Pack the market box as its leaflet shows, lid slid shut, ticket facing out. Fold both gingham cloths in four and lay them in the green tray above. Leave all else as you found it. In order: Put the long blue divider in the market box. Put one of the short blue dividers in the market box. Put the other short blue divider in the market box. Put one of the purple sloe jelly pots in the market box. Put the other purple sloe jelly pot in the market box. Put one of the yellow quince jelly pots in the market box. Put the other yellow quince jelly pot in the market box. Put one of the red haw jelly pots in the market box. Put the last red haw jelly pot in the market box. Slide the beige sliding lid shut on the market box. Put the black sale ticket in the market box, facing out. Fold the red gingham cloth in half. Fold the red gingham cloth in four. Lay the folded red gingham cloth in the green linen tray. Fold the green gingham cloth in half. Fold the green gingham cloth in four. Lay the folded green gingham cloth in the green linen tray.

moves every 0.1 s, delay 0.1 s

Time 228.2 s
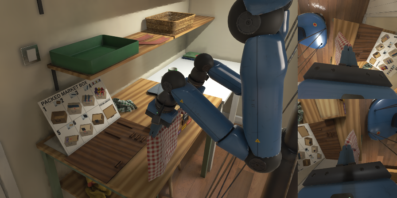C529 R539638473475596515582529451001e624617480 L505635420475596515418471549002e579615372

R498504502500500499500 L498506501
R496507503 L497510502499500499500
R494510504499500499500 L496514503
R491512505499500498500 L494517504499500499500
R489513506499500498500 L491518505499500498500
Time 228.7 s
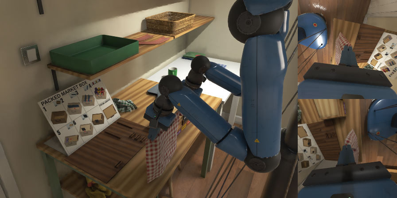C529 R537642475477596514583527451001e623617480 L504641421476596514417473549002e579615372

R486514509498500498500 L486517507499500497500
R482516511498500497500 L482517510498500497500
R478516513498500497500 L479517513498500497500
R477516514498500497500 L477517514498500497500
R477517514498500497500 L476517514498500497500
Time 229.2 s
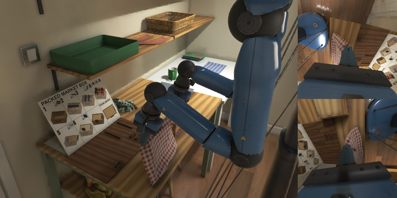C529 R527651481482598510584521450001e615618478 L494651427482598511416479550002e570617378

R477517514499500497500 L477516514498500497500
R477517514499500497500 L478516514498500497500
R478517514498500497500 L477517514498500498500
R478517514498500497500 L477518513498500498500
R478517514498500497500 L478518513498500497500
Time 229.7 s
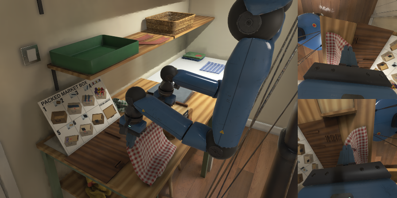C529 R514661488489599507585513450001e601617479 L481661435488599507415486550002e556618388

R479518513498500497500 L479517513498500497500
R480518512499500497500 L480517512499500497500
R481518511499500498500 L481518511499500497500
R482518511498500498500 L482519511498500498500
R484518511498500498500 L484518511498500498500
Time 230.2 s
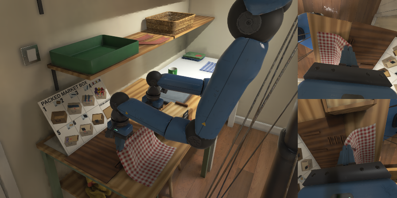C529 R502672495495600503586506449001e586613482 L469671441495600503414494551002e542615396

R485517510499500498500 L485517510499500498500
R486517509499500498500 L485517508499500498500
R486516508499500498500 L487516507499500498500
R488515507 L488515507
R490513506499500499500 L489514507499500499500
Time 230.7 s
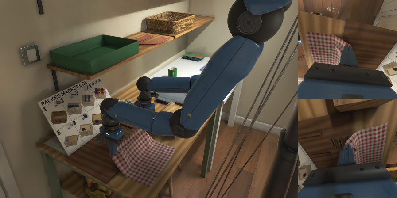C529 R494682500499600501586501449001e573608486 L461681446499600501414499551002e530611403

R492510505 L492510505
R495506503 L495506503
R498503501
hold
hold
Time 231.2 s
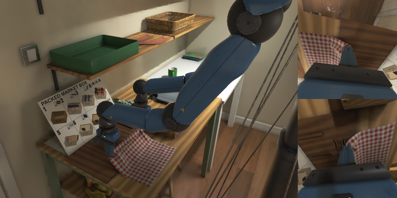C529 R491686502500600500586500449001e566603488 L458685448500600500414500551002e524607407

hold
L500500500
hold
R501499500 L501499500
R504497499500499500500 L504497498
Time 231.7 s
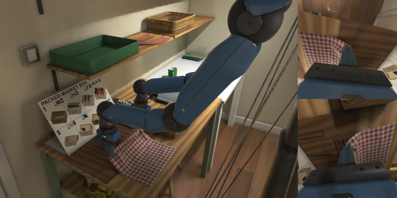C529 R491686502500600500586500449001e566603487 L458685448500600500414500551002e524607407

R508495498500497500500 L508494496
R511493496500496500500 L512491494
R514492496500495500500 L515490493
R515491496500494499500 L517490492
R516492495500494499500 L518491491
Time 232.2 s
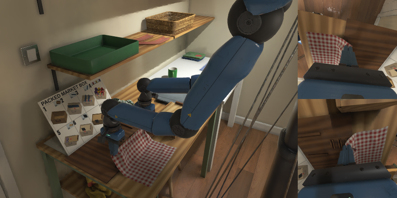C529 R496682500500600500590500456001e572607486 L464681446499600500414499551002e530611404

R517494494500493500500 L519493490
R518497494500493500500 L521495490
R518499494500493500500 L522497489
R519501493500493500500 L522500489
R519504492500494499500 L522504488
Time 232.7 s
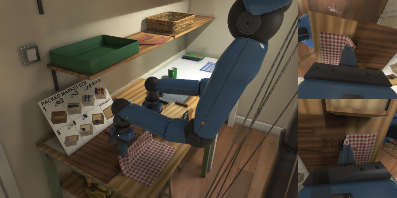C529 R505680497499600499595500468001e583612484 L475678440500600500414499551002e541615397

R519507493501495499500 L521508488
R519509493501495500500 L520510489
R519511493500495500500 L519512489
R517513493500496500500 L518514489
R516514494500497499500 L516515490
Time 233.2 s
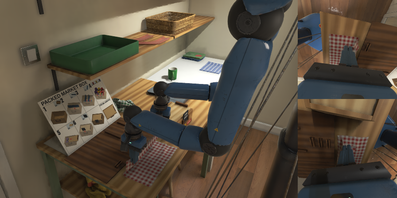C529 R516685493500600500597500477001e594615481 L487683435500600501414500551002e552617390

R515515495500497499500 L515516491
R514515495501497500500 L514517491
R513515496501498500500 L512517491
R511515497 L511517492
R510516497500499500500 L510517493
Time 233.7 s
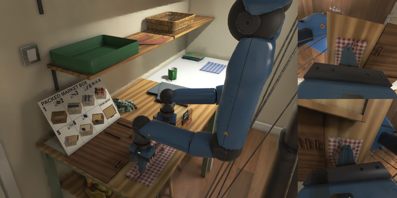C529 R523693489500600500598500482001e600617480 L495692431500600501414500551002e559618386

R508515497 L508516494
R508515498501499499500 L507515494
R507513499 L506513495
R505509499 L504510496
R503505500 L502506497
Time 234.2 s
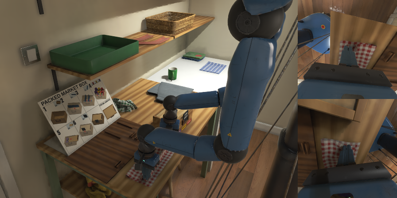C529 R527700487500600499599500484001e602617479 L499700428500600501414500551002e562618384

hold
hold
R499498502 L498498499
R497496503 L495495501
R494492504 L492491503
R492489505 L490488504
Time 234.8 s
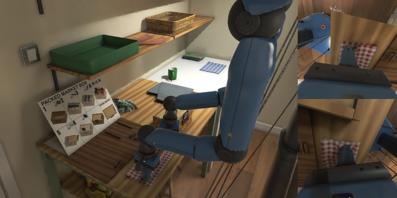C529 R526700487500600500599500484001e602617479 L499699428500600501414500551002e562618384

R490487506500501500500 L488486505
R488486507500502500500 L486484506
R486485508501502500500 L484484508
R485485508501502500500 L482485509
R484485509 L479486511
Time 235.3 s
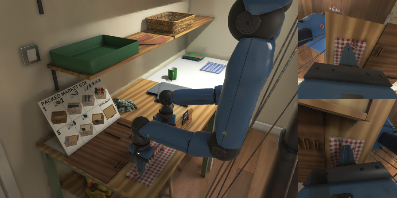C529 R521693490500600500598500482001e598616480 L493692432500600501414499551002e557618387

R482485510500502500500 L478487511
R482487510 L479488511
R483489510500502499500 L480490511
R484491510501502499500 L480492511
R484492510501502500500 L481493511
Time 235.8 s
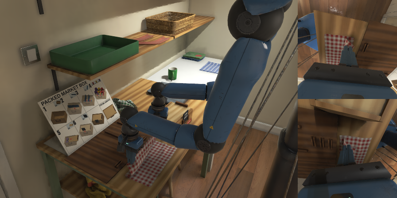C529 R511685495500600499598500478001e589614482 L481685438500600500414500551002e547617393

R485494508500502500500 L482494510
R488494507 L485496508
R493496504500501501500 L491497505
R498498501 L498498501
R503499498 L505499497
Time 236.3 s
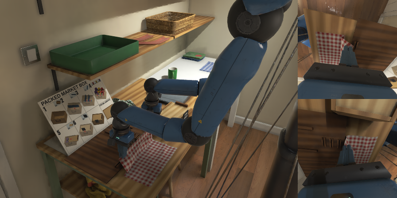C529 R504682498500600499597500475001e582612484 L473682443500600500414500551002e539614399

R508501496501499500500 L510501494
R512505494 L514503492
R513507493500498500500 L516505491
R513508493 L517507490
R514509493500498500500 L518508490
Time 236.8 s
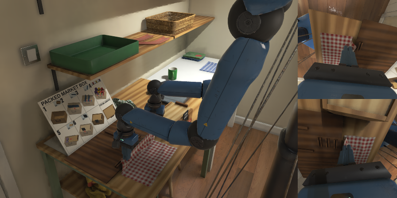C529 R508684496500600500597500477001e586613483 L478683440500600500414500551002e545616395

R515511493500498500500 L518510490
R515512493500498499500 L518512490
R514513492500498500500 L518513489
R514514492500498500500 L517514489
R513514493 L516515491
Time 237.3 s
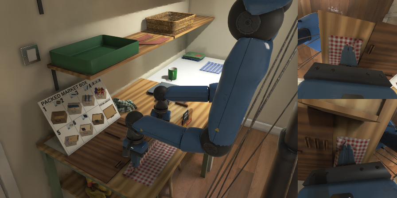C529 R516690492500600500598500481001e594615481 L488689434500600500414500551002e554617389

R511514494500499500500 L514515492
R510514495 L513515492
R510514496500499500500 L512515493
R508513496 L510514494
R507511497500499500500 L508512494
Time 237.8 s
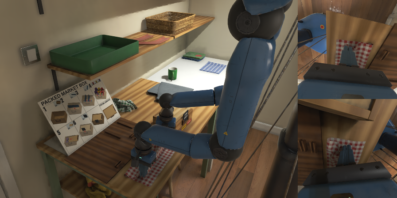C529 R522698489500600500599500483001e598616480 L496698430500600500414500551002e559618385

R506509498 L506509496
R504507498 L504507498
R502505499 L502505498
R502503500 L501503498
hold
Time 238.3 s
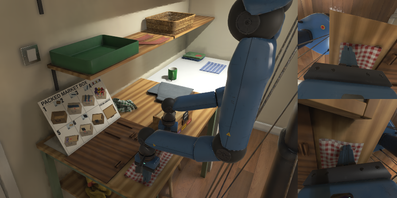C529 R525703487500600500599500484001e599617480 L500703428500600500414500551002e561618384

hold
hold
R500500501501500500514 L500500500500500500515
R500500501501500500506 L500500500500500500505
R501501500500500500508 L500500499499500500507
hold
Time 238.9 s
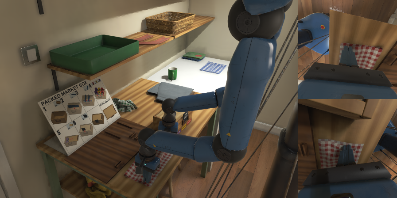C529 R525703487500600500599500484009e600617480 L500704428500600500414500551002e561618384

R501501499 L501500500500500500511
R502501499500500500496 L501501500
R502501499500500500509 L502501499500500500514
R502500499 L502500498
R502500499500500500506 L502500498500500500505
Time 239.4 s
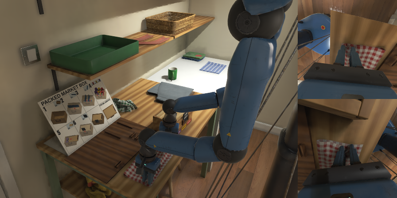C529 R526704487500600500599500484018e600617479 L500704428500600500414500551019e561618384

R503500499 L503500499
R503500499 L503499499
R502500499 L502499499
R501498499500500500503 L501498499500500500503
R501496499
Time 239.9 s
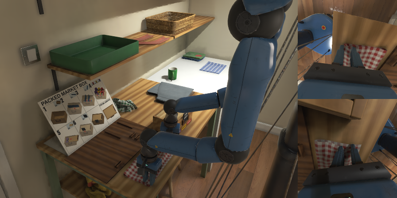C529 R527704486500600500599500484027e602617479 L502704427500600500414500551027e563618383

R500492499 L500495500500499500500
R500485500500501500500 L499490500500497500500
R499477501500502500503 L498486500500494500503
R499470501500502500500 L498482500500493500500
R499467501500503500500 L498482501500492500500
